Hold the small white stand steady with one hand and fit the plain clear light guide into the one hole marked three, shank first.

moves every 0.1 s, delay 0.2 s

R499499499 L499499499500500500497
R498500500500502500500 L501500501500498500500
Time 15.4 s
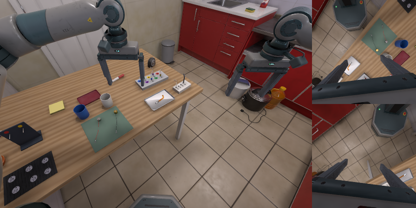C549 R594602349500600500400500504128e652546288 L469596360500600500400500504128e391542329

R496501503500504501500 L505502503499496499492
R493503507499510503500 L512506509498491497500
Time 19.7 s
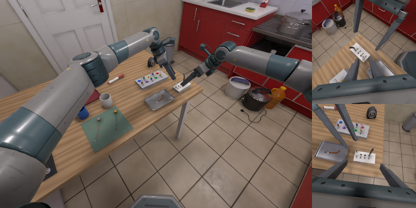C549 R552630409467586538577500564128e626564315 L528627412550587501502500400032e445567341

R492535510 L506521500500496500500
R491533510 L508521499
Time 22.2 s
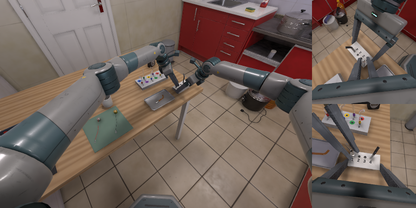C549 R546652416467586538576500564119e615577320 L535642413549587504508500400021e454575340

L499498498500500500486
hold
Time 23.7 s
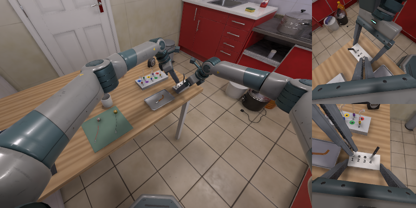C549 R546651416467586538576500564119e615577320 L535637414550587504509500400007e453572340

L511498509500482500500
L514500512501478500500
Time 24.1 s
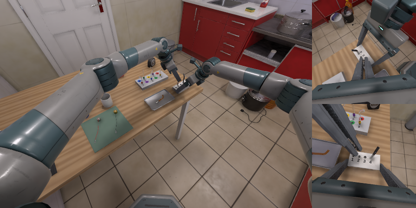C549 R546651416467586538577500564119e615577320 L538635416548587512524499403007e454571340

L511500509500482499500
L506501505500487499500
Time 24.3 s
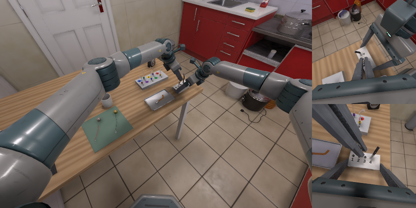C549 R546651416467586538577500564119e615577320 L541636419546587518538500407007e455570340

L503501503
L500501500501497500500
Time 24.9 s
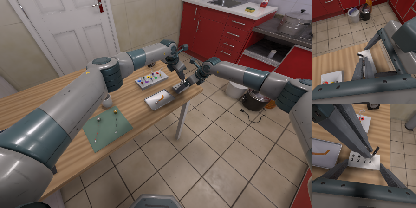C549 R546651416467586538577500564119e615577320 L544637421543587526551500414007e458570340

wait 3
L498500498
L498501498
hold
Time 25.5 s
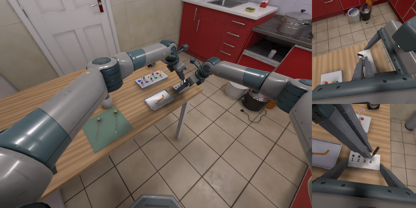C549 R546651416467586538577500564119e615577320 L544637421543587526551500414007e458570340

L499501499
L499501499
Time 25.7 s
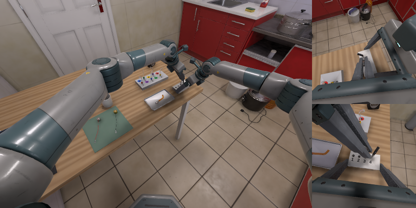C549 R546651416467586538577500564119e615577320 L544637421543587526551500414007e458570340

L499501498
L499501498
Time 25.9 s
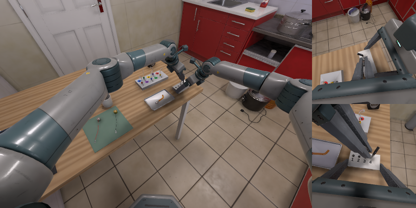C549 R546651416467586538577500564119e615577320 L543638421543587526551500414007e458570340

L499501498
L499502498
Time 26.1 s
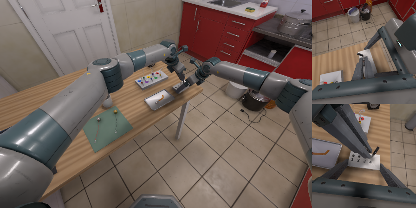C549 R546651416467586538577500564119e615577320 L544638421543587526551500414007e459571340

L499503498
L499504498
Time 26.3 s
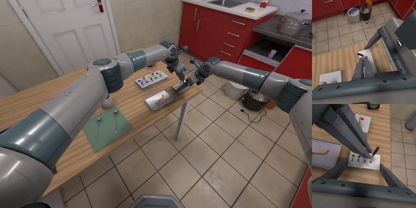C549 R546651416467586538577500564119e615577320 L544639421543586526551500414007e458571340

L499505499
L498505499
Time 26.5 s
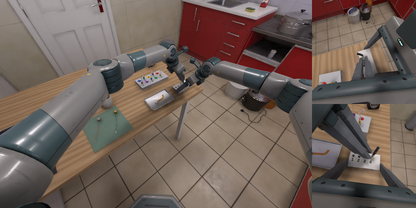C549 R546651416467586538577500564119e615577320 L544639421543587526551500414007e459571339

L499505498
L499505498
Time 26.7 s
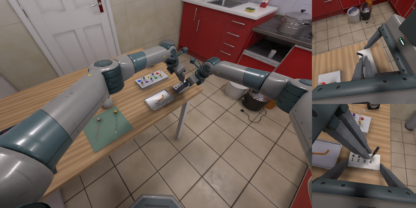C549 R546651416467586538576500564119e615577320 L544641421543587526551500414007e459572339

L499504498
hold
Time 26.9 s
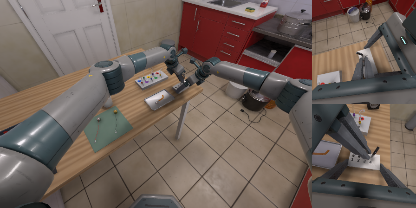C549 R546651416467586538577500564119e615577320 L544641421543587525551500414007e459572339

hold
L499499498
hold
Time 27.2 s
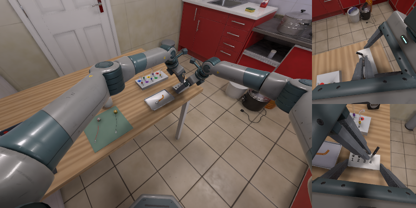C549 R546652416467586538577500564119e615577320 L544642422543586526551500414007e460573339

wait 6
L499499498500500500511
hold
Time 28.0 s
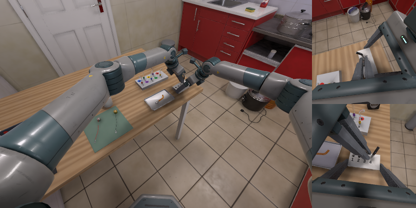C549 R546651416467586538577500564119e615577320 L544642421543587526551500414007e460573339

hold
hold
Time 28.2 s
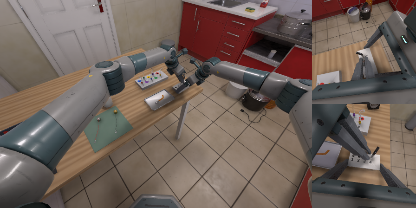C549 R546651416467586538577500564119e615577320 L544642421543587526551500414019e460573339

R499500498500500499510 L498498499
L497498498
R499499499 L496496498
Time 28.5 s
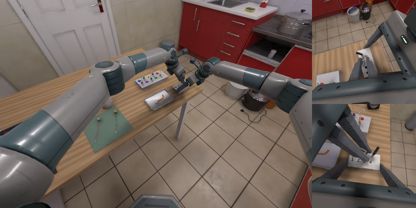C549 R546651416467586538577500564119e615577320 L544642421543587526551500414018e460573339

R499497499500500500500 L495492496
L493487495
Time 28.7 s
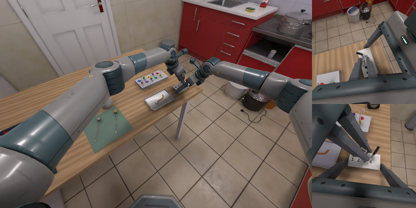C549 R546652416468587538577500564128e615577320 L544642421543587526551500414018e459573339

R500496498 L490480493
R501495497 L487472491
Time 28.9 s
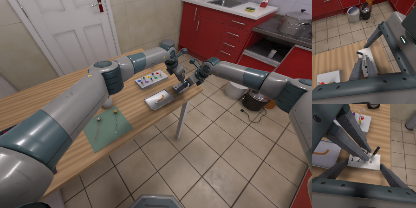C549 R546652416468587538577500564128e615576320 L543642421543587526551500414018e458572339

R502491496 L483461490
R503487494 L481453488
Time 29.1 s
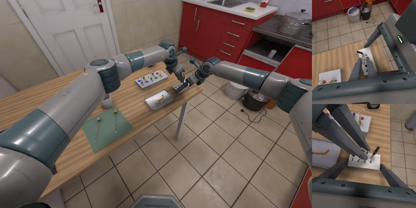C549 R546652416468587538577500564128e615576320 L542639420543587526551500414018e455571340

R505479492 L481450488
R508472490 L482453488
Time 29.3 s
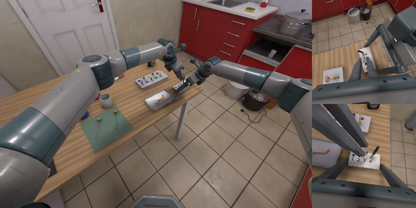C549 R547651415468587538577500564128e616576320 L539633419543587526551500414018e449568341

R509461488 L487463490
R510453486 L490474493
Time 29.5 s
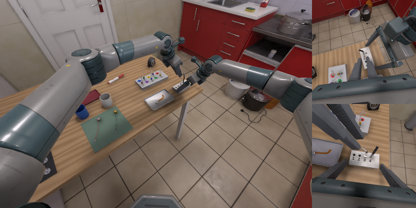C549 R548648414468587538577500564128e618574319 L536624417543586526551501414018e443563342

R510446485
R510448485 L497494498
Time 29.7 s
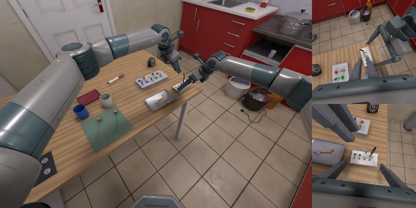C549 R550642412468587538577500564128e621571318 L533617415543586526551501414018e439558342

R507457488
R505469492
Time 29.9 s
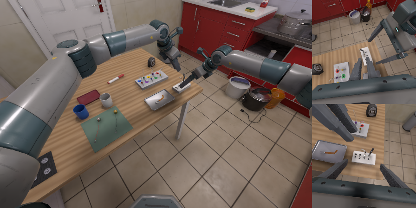C549 R552633410468586539577500564128e625567316 L532614415543587526551500414018e438557342

R502483495
hold
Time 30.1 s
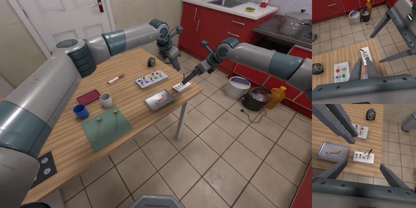C549 R553624408468586539577500564128e627563314 L532614415543587526551500414018e438557342

hold
hold
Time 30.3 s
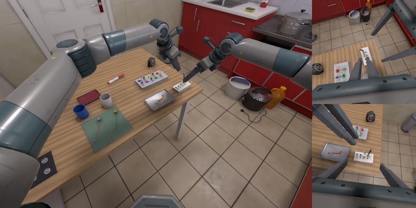C549 R554620407468587538577500564128e628561314 L532614415543587526551500414018e438557342

hold
hold
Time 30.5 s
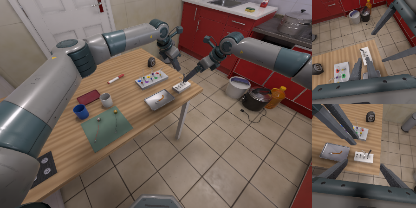C549 R554620407468587538577500564128e628561314 L532614415543587526551500414018e438557342

hold
hold
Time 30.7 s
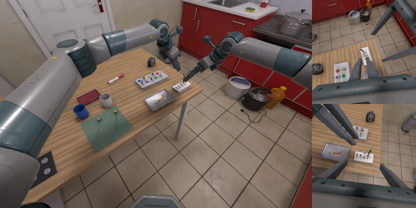C549 R554620407468587538577500564128e628561313 L532614415543587526551500414018e438557342

hold
hold
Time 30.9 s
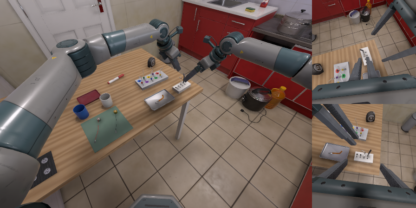C549 R554620407468587538577500564128e628561314 L532614415543587526551500414018e438557342

hold
hold
